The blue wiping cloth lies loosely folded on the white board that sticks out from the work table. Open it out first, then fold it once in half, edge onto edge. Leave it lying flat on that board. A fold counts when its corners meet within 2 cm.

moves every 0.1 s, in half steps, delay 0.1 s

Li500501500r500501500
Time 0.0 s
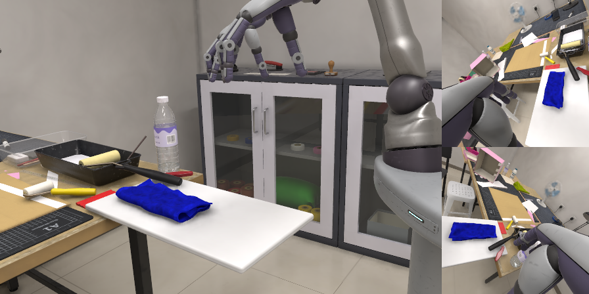C516 R509527492500600499400500492106t516488636i528615637m506616638r482616634 L518519417500600500600500509106t517512636i528385637m506384638r482384634

R492504491500498500500t500506501i499494501m500494500r501494500 L491508497499504496500t500494501i499506501m500506500r501506500
R478512479502494499500t500511501i499489501m500488500r501488500 L476524490498508489500t500489501i499511501m500512500r501512500
R463524465501488497500t500512501i499488500m500488500r501488500 L459540482496516483500t500488501i499513500m500512500r501512500
R453532452501486497500t500512500i499490500m500488500r501489500 L445552477495522479500t500488500i499511500m500512500r501512500
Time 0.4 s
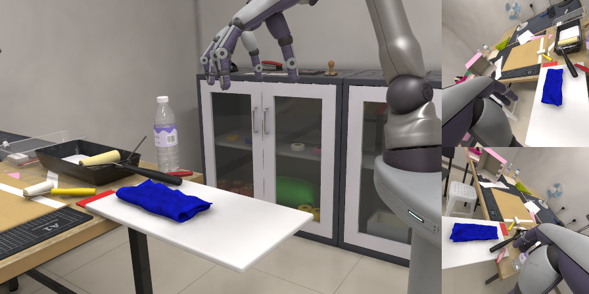C516 R505529489500600500401500489094t517496637i528606639m506607638r483607634 L515522415505600499600495505094t517504637i528394638m506393638r483393634

R444538447501484497500t500511500i499490500m500488500r501489500 L439560474498526480500t500489500i499510500m500512500r501512500
R440542442501482497500t500511500i499489500m500488500r501489500 L437562473500528483500t500489500i499512500m500512500r501512500
R440548442500484500500t500511500i499490500m500488500r501489500 L438562470503532486500t500489500i499511500m500512500r501512500
R440552442500484500500t500510500i499490500m500490500r501489500 L438564470504534492500t500490500i499510500m500510500r501506500
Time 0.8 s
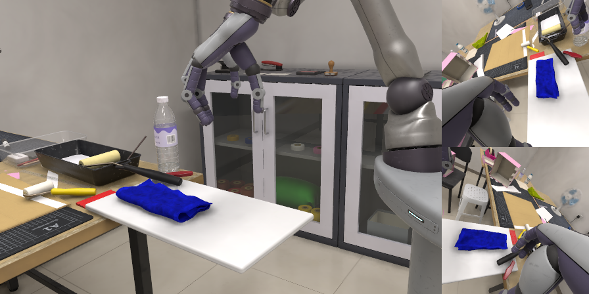C516 R493538477503600501403503476066t517510637i526593638m506592638r484593634 L502535410519598495597480485065t517490637i526409638m506408638r485408634

R444552444498484501500t500507500i500496500m500495500r500495500 L441562470506532498500t500493500i500505500m500505500r500505500
R444558444498484501500t500502500i500495500m500497500r500496500 L441562470508534502500t500498500i500503500m500503500r500504500
R446560447498486501500t500498500i500499500m500499500 L445558473509534506500t500502500m500501500
R444564447499486503500t500504499i500495499m500497499 L445558473508532509500t500497499i500504499m500503499
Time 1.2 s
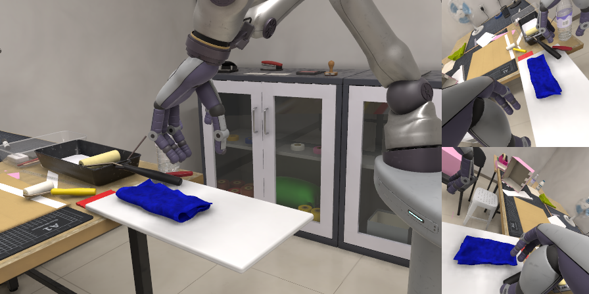C516 R479552464503600501407503464051t517517637i526585638m505585638r485585634 L487550403519598496588481457051t517483637i525416638m505416638r485415634

R446568447499488503500t500502500i500499500m500499500 L447558473508532512500t500498500i500501500m500501500
R450572449498488504500t500504500i500497500m500498500 L450556474509530516500t500496500i500502500m500501500
R454570454498490504500t500499500i500501500m500501500 L456548475507526517500t499500500i500499500m500499500
R461566464498492501500t500499500 L464540479504522517500i500499500
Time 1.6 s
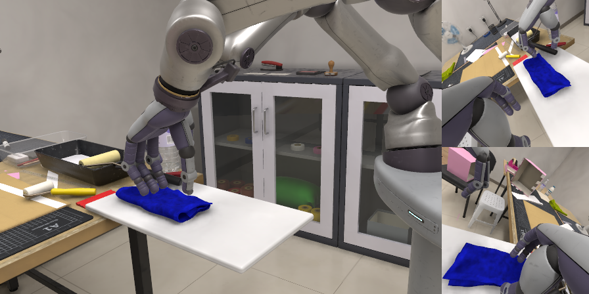C516 R467568453501600501411501455046t517520637i525582638m506583638r485584634 L476562398508600499578493437046t517480637i525418638m506417638r485416634

R471554472498494501500t500499500i500501500m500501500 L473530485503516515500t500501500
R478546479499496503500 L479524488502512511500
R486528487 L487514492502508506500
hold
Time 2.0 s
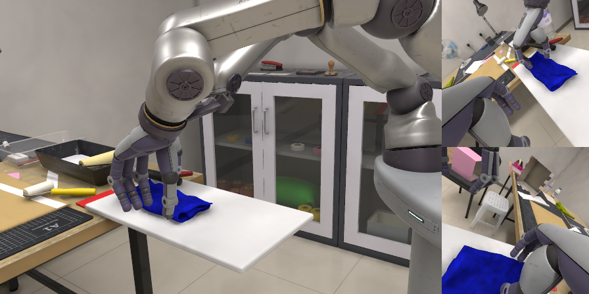C516 R462578448500600500412500452048t517519637i525584638m505584638r485584634 L470567395500600500571500430048t516481637i525417638m505416638r485416634

R499500498500498500500
hold
R500500500
hold
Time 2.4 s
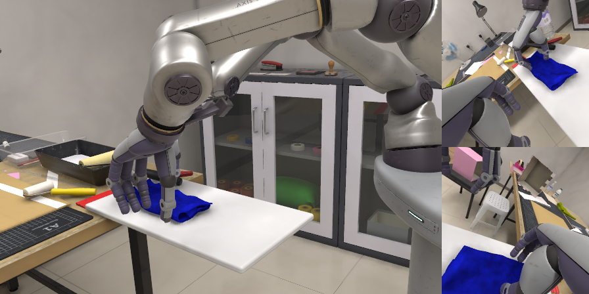C516 R462578448500600500413500451048t517519637i525584638m505584638r485584634 L470567395500600500571500430048t516481637i525417638m505416638r485416634

R501502502
R501506502
R502510503500502500500
R502512503
R502512503
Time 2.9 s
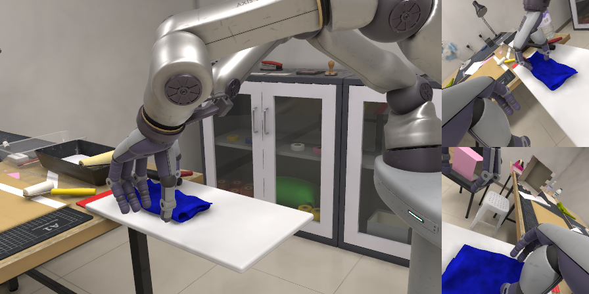C516 R463579448500600500412500452048t517519637i525584638m505584638r485584634 L470567395500600500571500430048t516481637i525417638m506416638r485416634

R502512503
R502512503
R500510500
R502510499
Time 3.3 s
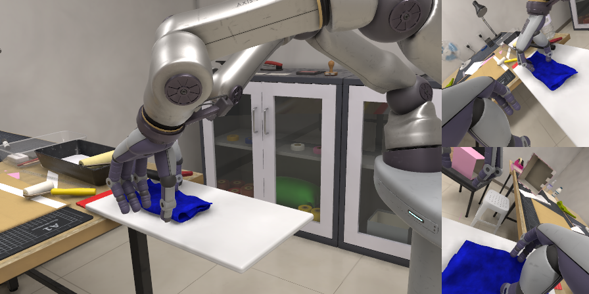C516 R463581449500600500412500452048t517519637i525584638m505584638r485584634 L470567395500600500571500430048t516481637i525417638m506416638r485416634

R502512499
R500512500
R500512500
R500510500498500501500
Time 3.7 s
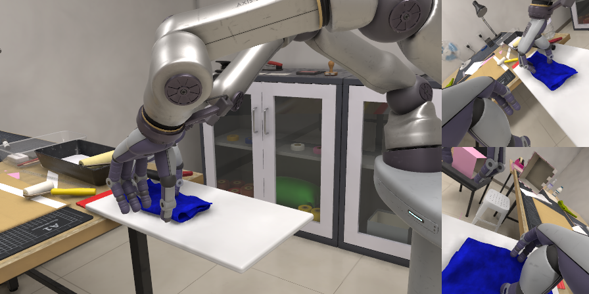C516 R463584449500600500412500452048t517519637i525584638m505584638r485584634 L470567395500600500571500430048t516481637i525417638m505416638r485416634

R500510500
R499512503
R500500500
hold
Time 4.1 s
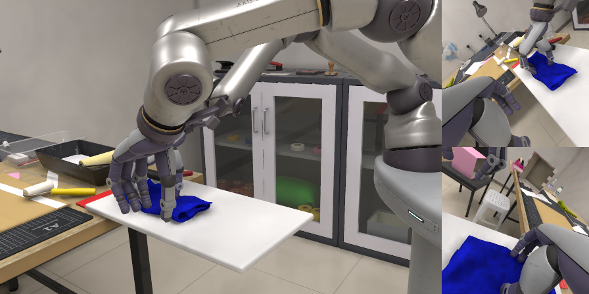C516 R463586449500600499412499452048t517519637i525583638m505584638r485584634 L470567395500600500571500430048t516481637i525417638m506416638r485416634

hold
hold
hold
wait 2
R502500499500504500500
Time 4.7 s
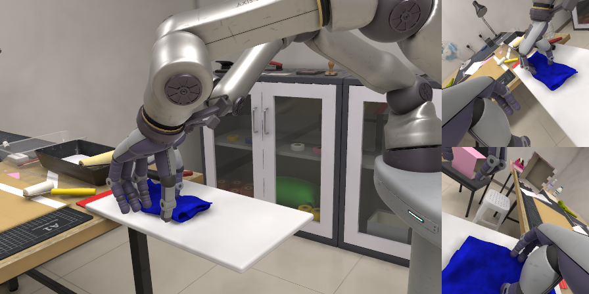C516 R463585449500600500412500452048t517519637i525583638m505584638r485584634 L470567395500600500571500430048t516481637i525417638m506416638r485416634

R508502497500510500500
R514502493500516500500
R520502491500522500500
R527502486500526500500
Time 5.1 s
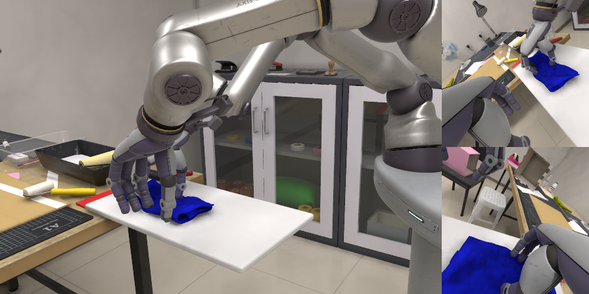C516 R466585447500600500407500462048t516519637i525583638m505584638r485584634 L470567395500600500571500430048t516481637i525417638m506416638r485416634

R530502484500532500500
R529502482500534500500
R529502485500536500500
R527502486500536500500
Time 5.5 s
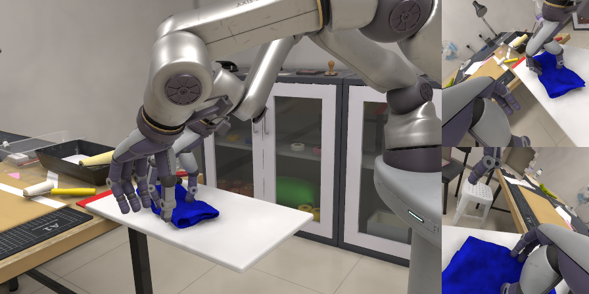C516 R472586444500600500401500483048t516519637i525583638m506584638r485584634 L470567395500600500571500430048t516481637i525417638m505416638r485416634

R527502486500536500500m500500501
R525504487502534499500
R525502487502536499500
R522504490500536500500
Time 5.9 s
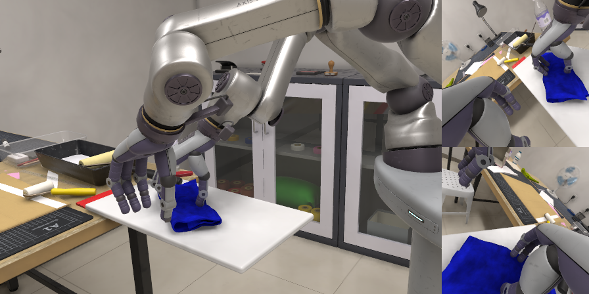C516 R478585441500600500401500513048t516519637i525583638m506584639r485584634 L470567395500600500571500430048t516481637i525417638m505416638r485416634

R522504490500536500500
R519502492502534499500m500499499
R517504493502534499500
R514504495500536500500
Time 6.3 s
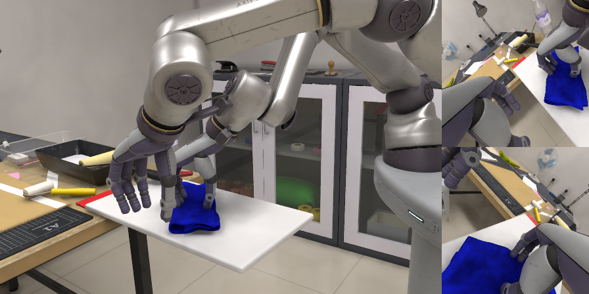C516 R481586439500600500407500536048t516520637i525583638m506584638r485584634 L470567395500600500571500430048t516481637i525417638m506416638r485416634

R512502496500534500500
R511502495499534498500
R511504495501536497500
R509502496502536499500
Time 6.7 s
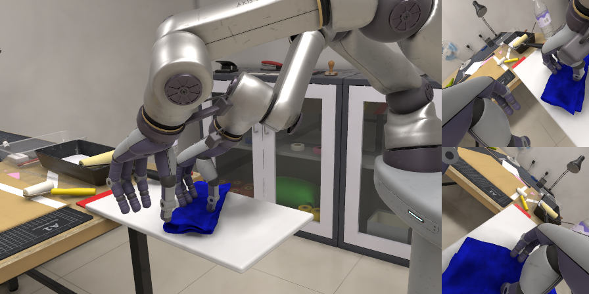C516 R484586439500600500422500562047t516520637i525583638m505584638r485584634 L470567395500600500571500430048t516481637i525417638m506416638r485416634

R509504496500534500500
R508504497500534500500t501499500
R506502498502534499500
R504504499502530499500
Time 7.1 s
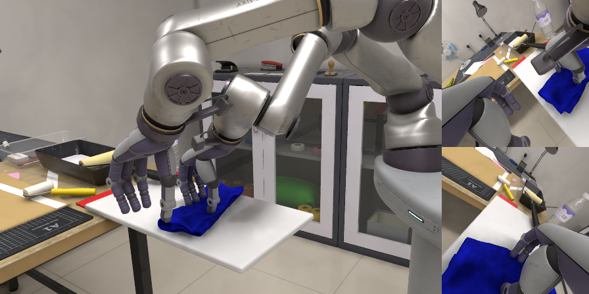C516 R485586438500600500440500580048t516519637i525583638m505583638r485584634 L470567395500600500571500430048t516481637i525417638m506416638r485416634

R503504498500524500500
R502504499500514500500
hold
hold
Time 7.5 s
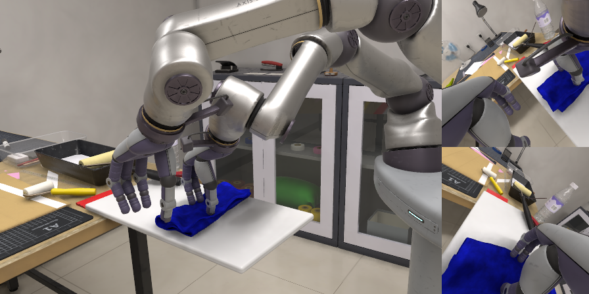C516 R486586438500600500450499587048t516519637i525583638m505583638r485584634 L470567395500600500571500430048t516481637i525417638m505416638r485416634

R500486500497498499500m500501501 L501502502
R500470500497496502500 L503504508502502499500
R508460504503482508500 L511498524503504501500
R515458507507464510500 L521494537506506501500
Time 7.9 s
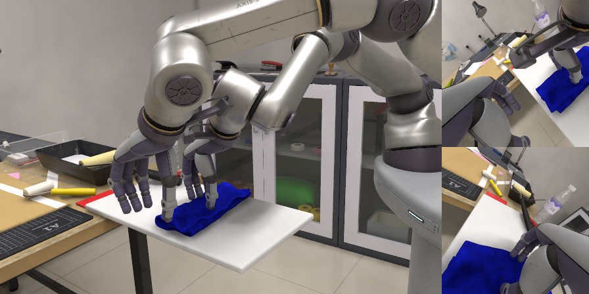C516 R486580438497600501445498584048t517519637i525583638m505584638r485584634 L472568397501600501570501429048t516481637i525417638m505416638r485416634

R522466511507454510500t499500500m500499499 L523490545506508501500
R524480513503448508500 L523494545506508501500
R527490515498446504500 L526500548506506501500
R527498518493446500500 L527516554506508498500
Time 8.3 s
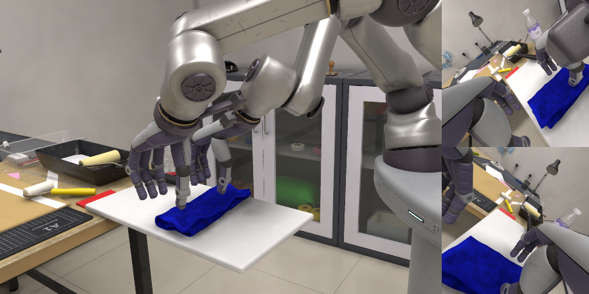C516 R491575441491600501418492557048t516519637i525583638m506583638r485584634 L477566408500600506566504425048t516481637i525417638m506416638r485416634

R525506519488452496500 L527540557507508493500
R525514519485458493500 L525558553508506490500
R519518514488470494500 L518554541506504491500
R508518509494484495500 L513538525503504493500
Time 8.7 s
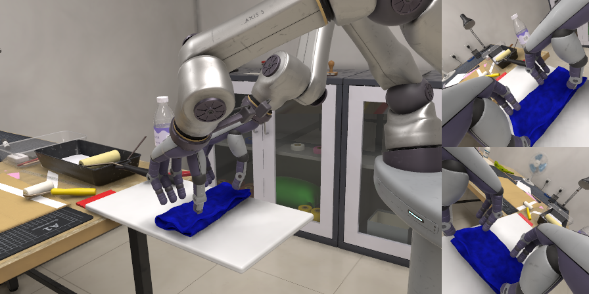C516 R497577444495599490404498529048t516519637i525583638m506583637r485584634 L483576419506599510563504422048t516481637i525417638m506416638r485416634

R502512503 L507520510
hold
R499502498499500498500
R497500499
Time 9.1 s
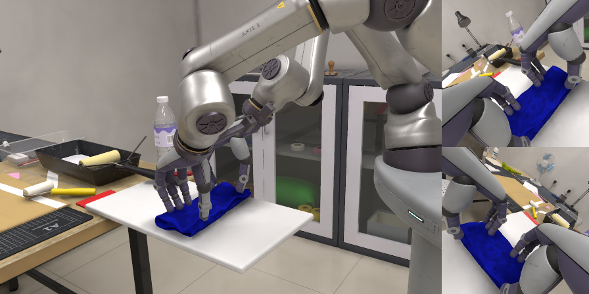C516 R498579444497599488404500526048t516519637i525583638m506583637r485584634 L484579420508599510562503421048t516481637i525417638m505416638r485416634

hold
R500502500 L500502500
R505514497 L498514501
R508526494 L497526502
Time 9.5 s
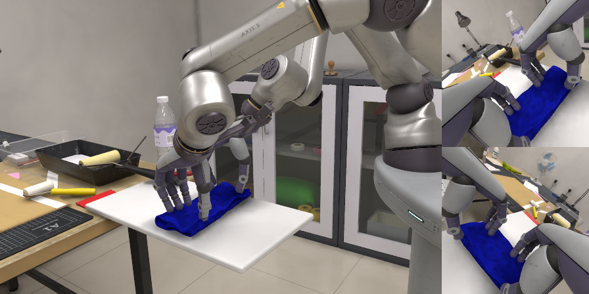C516 R498580443497599488404500527048t516519637i525583638m506583637r485584634 L484580420508599510562503421048t516481637i525417638m506416638r485416634

R507528493 L497530502
R505524497 L497524502
R503516498 L498516501
L501508502
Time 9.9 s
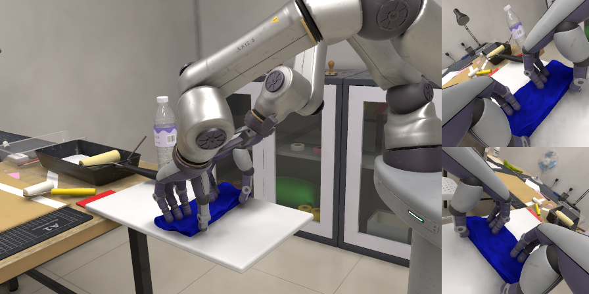C516 R499585442497599488404500527048t516519637i525583638m506584637r485584634 L483585421507599510562504421048t516481637i525417638m505417637r485416634

R500502500
R500504500 Lm500499501r500499500
L500502500
R500500500m500501501
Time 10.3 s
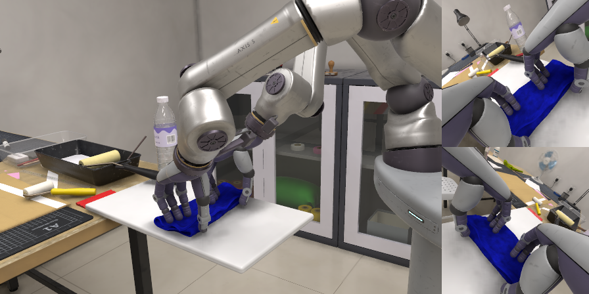C516 R499586442497599488404500527048t516519637i525583638m505583637r485584634 L483585421507599510562504422048t516481637i525417638m505417637r485416634

Lm500499501
Li500499500
hold
Rr500500499
Rt500503500i500497500m500497500r500497500 Lt500497500i500503500m500502501r500503500
Rt500508500i499495500m500495500r500495500 Lt500491500i500505500m500505500r500505500
Rt500506500i499495500m500495500r501494500 Lt500495500m500505500r500505500
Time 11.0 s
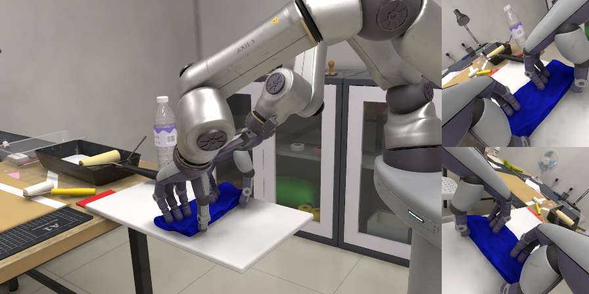C516 R499585442497599488404500527045t516520637i525582638m506582638r485583634 L483585421507599510562504422046t517480637i525418638m505417638r485417634

R500502500t500504500i499494500m500495500r500495500 Lt500496500i500505500m500506500r500505500
Rt500503500i499494500m500495500r500495500 Lt500496500i500505500m500505500r500505500
Rt500504500m500495500r500496500 Li500505500m500505500r500505500
Rt500504499i500497499m500498499r500495500 Lt501490498i500506499m500503499r501506500
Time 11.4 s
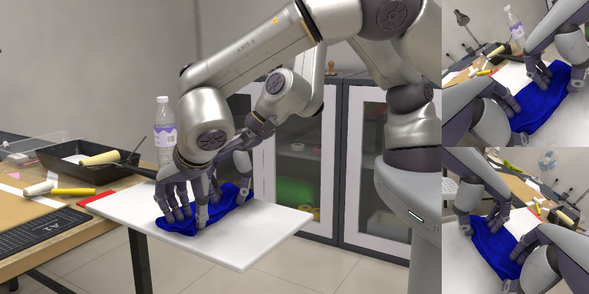C516 R499585442497599488404500526033t516526637i525575638m506577638r486576634 L483585421507599511562504421033t517473637i525424638m505424638r486424634

Rt501514497i499491498m500495499r501493500 Lt502480494i499512497m500507498r501506500
Rt502521494i499487496m500493497 Lt502479494i499512497m500507498
Rt501514496i499491497m500494498 Lt500490497i499507498m500505499r500503500
Rt500504499i500497499m500497499r500497500 Lt499501501i500501500r500503500
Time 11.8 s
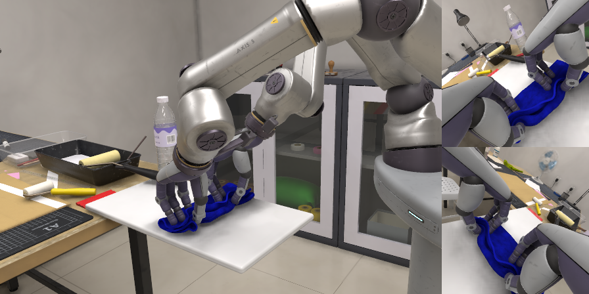C516 R499585442497599488404500526008t518543633i524564635m506571636r487569634 L483585421507599510562504421008t519456633i524435636m505429636r487430634

Rt499496502i500501501m500499501r500497500 Lt499504502i500499501m500502501r500503500
Rt499494502i500502501m500500501 Lt499506502i500498501m500501501r500503500
Rt499494502i500502502r500498500 Lt499505502i500498501r500503500
Rt500495502r500498500 Lt499504501i500498501m500501500r500503500
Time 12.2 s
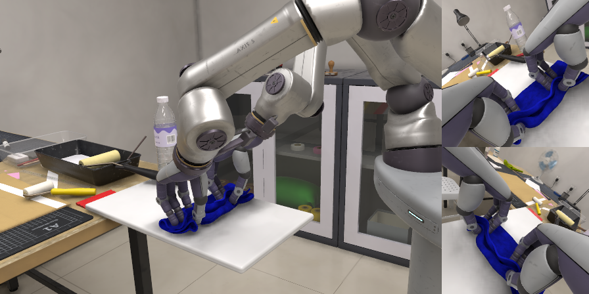C516 R499585442497599488404500526012t517539635i524565636m506570637r487567634 L483585421507599510562504421013t518461635i524434637m506430637r487433634

R500492500t500496501i500503501m500500501r500501500 L502496499t499504501i500497501r500501500
R500484500t500494501i501506501m500503501r500505500 L502486499t499506501i500495501m500498501r500495500
R500478500t499493501i501508501m500505501r499509500 L500480500t499508501i501493501m500495501r499491500
R500478500t500494501r499508500 L498478501r499491500
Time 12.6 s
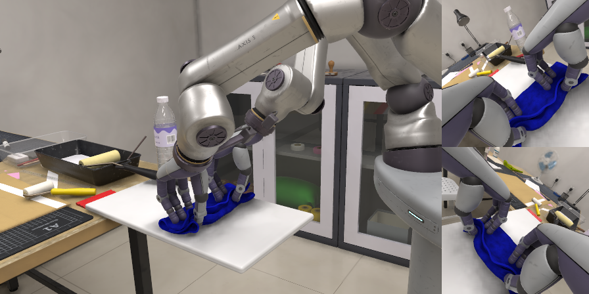C516 R499583442497599488404500527024t517532636i524571638m505573638r486571634 L483582421507599510562503421024t516468636i524428638m506428638r486429634

R500484500 L500484500t500504500m500497500
Rt500498500
hold
L500500500
Rt500502500i500497500m500498500r500498500 Lt500499501i500503500m500502500r500503500
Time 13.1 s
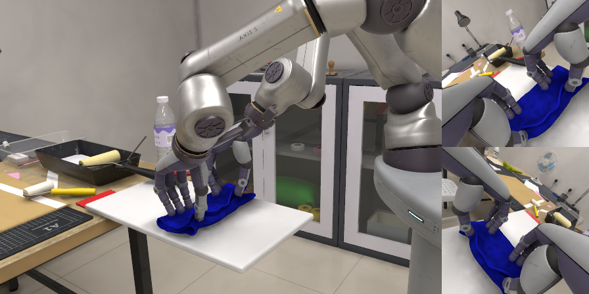C516 R499580442497599488404500527030t517528637i525574638m506575638r486576634 L483580421508599510562503421030t516472636i525425638m506425638r486424634

Rt500505500i499493500m500494500r500494500 Lt500496501i499506500m500505500r501506499
Lt500495500i499506500m500505500r501506500
Rt500505500i499493500m500494500r500494500 Lt500494500i499506500m500505500r501506500
Rt500504500i499493500m500494500r501494500 Lt500494500i499506500m500505500r500505500
Rt500504500i499493500m500494500r500494500 Li499506500m500505500r501506500
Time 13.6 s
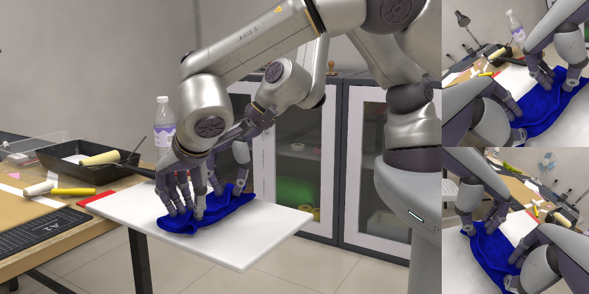C516 R499581442497599488404500527019t517533637i524567638m505569638r487570634 L483580421508599510562503421020t516467637i524432638m506430638r487430634

Rt500504500i499493499m500494500r501494500 Lt500495500i499507500m500505500r500506500
Rt500504500i499493499m500494500r501494500 Lt500494500i499507500m500505500r500505500
Rt500504500i499494500m500494500r501494500 Lt500494500i499507500m500505500r501506500
Rt500505500i500495500m500494500r501494500 Lt500494500i499507499m500505500r500506500
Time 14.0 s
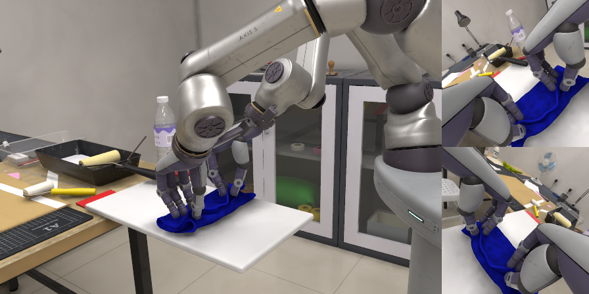C516 R499581442497599488404500527005t517538637i523558638m505561638r487562634 L483580421508599510562503421006t517461637i523441639m506437638r487438634

Rt500505500i500496499m500494500r501494500 Lt500494500m500505500r500506500
Rt500506500m500494500r500495500 Lt500492499m500505500r501506500
Rt500505499m500498499 Lt500496499i500503499m500506500
Rt500513496i499491497m500496497 Lt501493498i500504499m500501499
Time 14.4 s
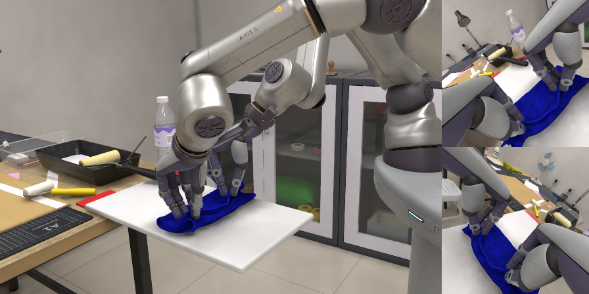C516 R499581442497599488404500527000t517539638i523556638m506555639r488554634 L483580421508599510562503421000t516458638i523443639m506443638r488446634

Rt501520493i499487495m500494496 Lt501485495i499509497m500503498
Rt502523491i499485494m500492496 Lt502478493i499512496m500504497
Lt503475491i499514494m500506497
hold
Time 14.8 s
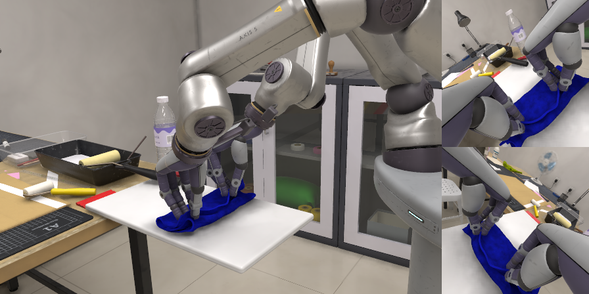C516 R499581442497599488404500527000t517540638i523555638m505555638r488553634 L483580421508599510562503421000t516457638i523444638m506444638r488447634

hold
R502474499501500502500 L500476500
R503448498502502503500 L502448499503502501500
R508426494502504506500 L505424497
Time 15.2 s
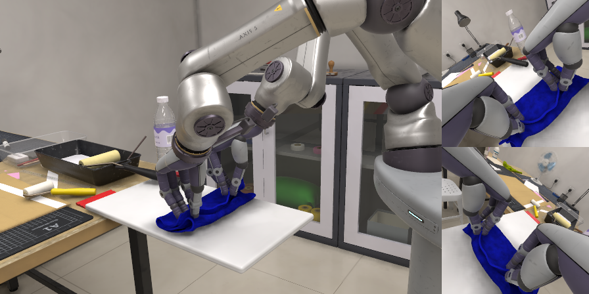C516 R499577442496599489404499527000t517540638i523555638m506555638r488553634 L483577421507599510562504421000t516456638i523443639m506444638r488447634

R510412490502502506500 L507414493503502501500
R516404489502502506500 L512404489502504503500
R519408485502504506500 L515406487502504503500
R525412480502506506500 L520410484504504502500
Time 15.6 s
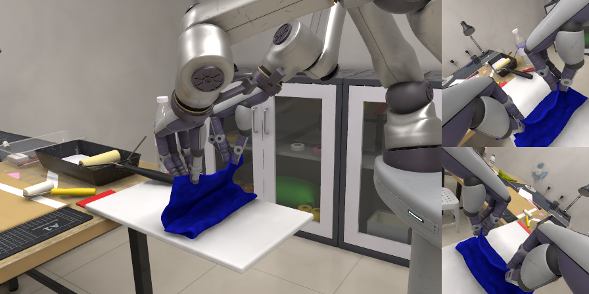C516 R502557440491599490404495529000t517540638i523555638m506555638r488553634 L485557419506599512560506420000t516456638i523443639m506444638r488447634

R530412477502506506500 L524414479502506503500
R538416471502504506500 L532416473502506503500
R542422466501502504500 L541422467504504502500
R549428459501502504500 L547428458507502503500
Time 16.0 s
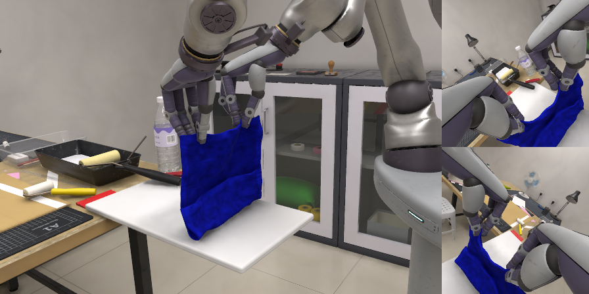C516 R509538434486599491406490532000t517540638i523555638m506555638r488553634 L492538414504599514556509418000t516456638i523443639m506444638r488447634

R554434458503500505500 L551434458507500503500
R559440455503500505500 L556438454507500503500
R559444452503500505500 L559444452507500503500
R553456456503500505500 L551456455504500502500
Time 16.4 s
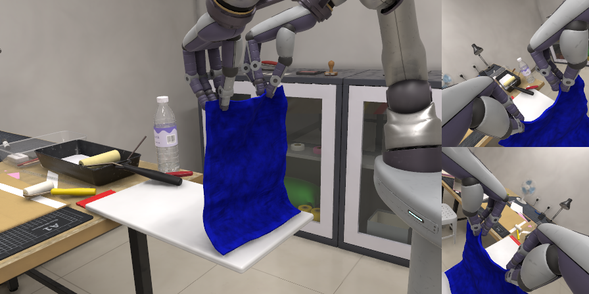C516 R521524425483598493406486532000t517540638i523555638m506555638r488553634 L503524404501598519556515419000t516456638i523443639m506444638r488447634

R541470467503500505500 L539468466504500502500
R522486482 L520484484
hold
hold
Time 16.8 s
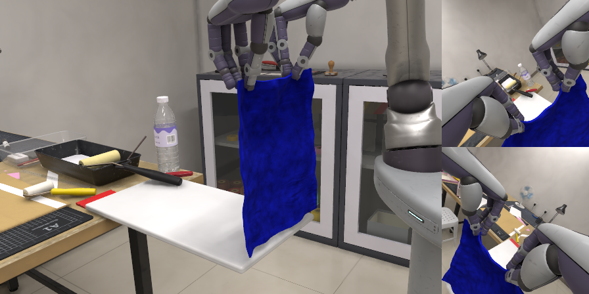C516 R528518419480598495407482532000t517540638i523555638m506555638r488553634 L510518398500598521556518419000t516456638i523443639m506444638r488448634

L500500500
hold
hold
R500498500 L500500500
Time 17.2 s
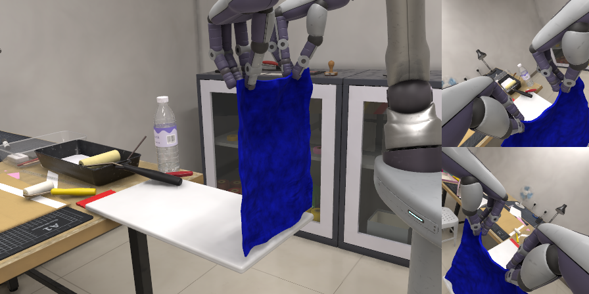C516 R528518419480598495407483532000t517540638i523555638m505555638r488553634 L510518398500598521556518419000t516456638i523443639m505444638r488448634

hold
hold
hold
hold
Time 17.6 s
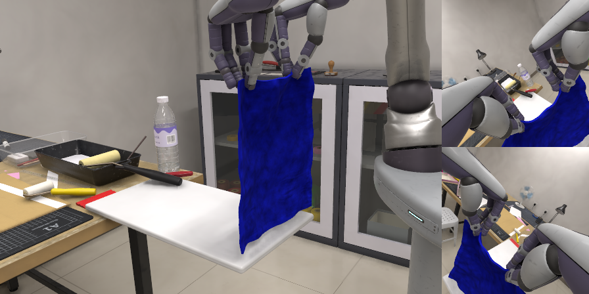C516 R528518419480598495407483532000t517540638i523555638m505555638r488553634 L510518398500598521556518419000t516456638i523443639m506444638r488448634

hold
hold
hold
hold
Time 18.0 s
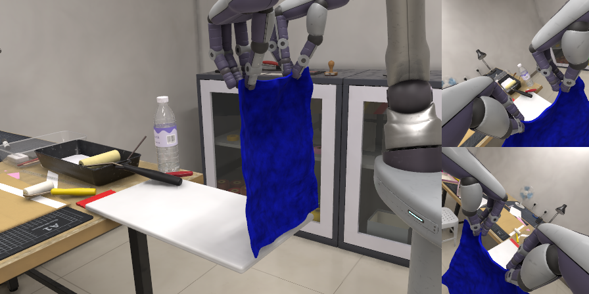C516 R528518419480598495407483532000t517540638i523555638m505555638r488553634 L510518398500598521556518419000t516456638i523443639m505444638r488448634

hold
hold
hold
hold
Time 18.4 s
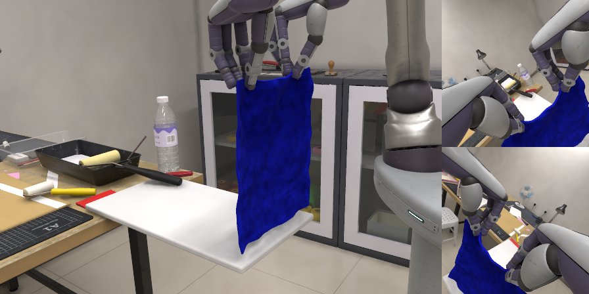C516 R528518419480598495407483532000t517540638i523555638m506555638r488553634 L510518398500598521556518419000t516456638i523443639m505444638r488448634

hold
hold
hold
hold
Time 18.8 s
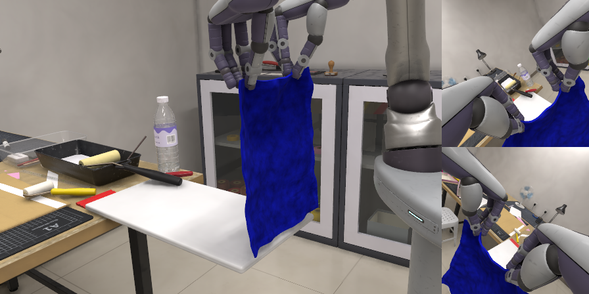C516 R528518419480598495407483532000t517540638i523555638m506555638r488553634 L510518398500598521556518419000t516456638i523443639m505444638r488448634

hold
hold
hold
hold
